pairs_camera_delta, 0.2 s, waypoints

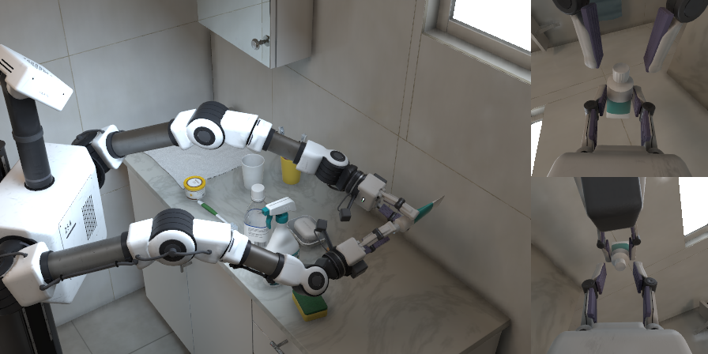R 275 131 1585, 83 -43 36, 13 -49 -87, 45. L 333 97 1611, 79 55 -26, -9 53 84, 40. Camera 1346, 0 -81 -59

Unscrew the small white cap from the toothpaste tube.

R: position x=+14 y=-8 z=+5 rotation rx=+0.1 ry=+0.2 rz=+0.1 | L: position x=+0 y=+0 z=+0 rotation rx=+0.0 ry=+0.1 rz=+0.0 grip=-21
